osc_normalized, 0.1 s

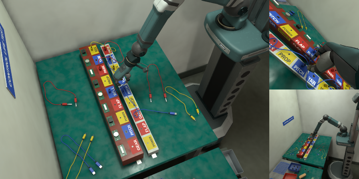R 638 -9 125, -9 -4 -100, 100 3 -9, 14, tips 15 26 124, 15 68 125, 6 43 74. Base. Camera 879 729 1226, -21 -51 -83, -92 38 0

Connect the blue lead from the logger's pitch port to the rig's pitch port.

[-0.014, 0.014, 0.027, 0.039, 0.059, -0.070, 0.85, 0.000, 0.000, 0.000, 0.000, 0.000, 0.000, 0.000, 0.000, 0.000, 0.000, 0.000, 0.000]
